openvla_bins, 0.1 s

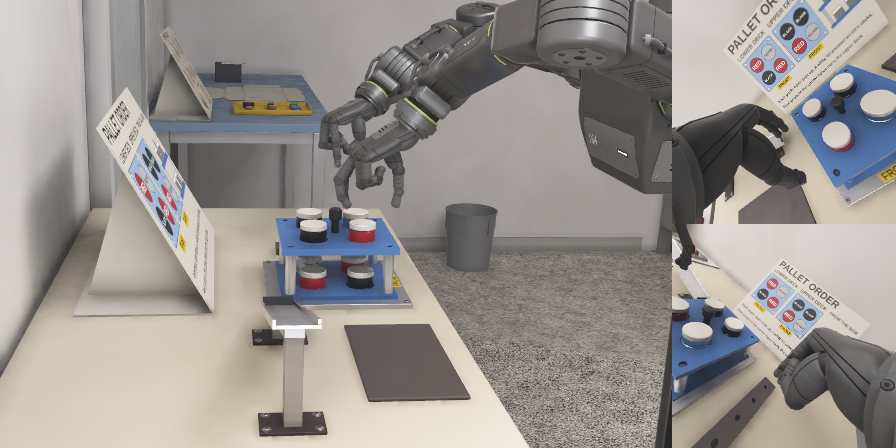R 3 -106 1590, -15 99 0, -88 -14 -45, 0, tips 17 37 67, 15 40 104, 5 37 62, -8 34 55, -19 33 51. L 50 -34 1327, -4 96 26, 99 1 12, 58, tips 12 -4 105, 20 -75 106, 6 -74 105, -8 -34 53, -18 -33 49. Camera 476, 3 -96 -26

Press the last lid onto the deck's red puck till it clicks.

131 133 110 128 128 128 0 128 128 128 128 128 128 128 128 128 128 128 128 128 128 128 131 133 109 128 128 128 255 128 130 128 128 127 128 128 125 128 128 128 129 128 128 128
